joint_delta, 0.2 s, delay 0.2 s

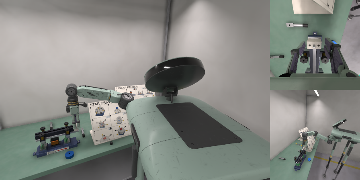R joints -19 112 -80 74 108 -105 -9, 522 488 1020, 1 0 -100, -96 -27 -1, 60. Torso joints 604. Base. Camera -404 288 1580, 92 -21 -33, -21 -98 3

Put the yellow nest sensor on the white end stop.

R667523595719513552569487 B500500500
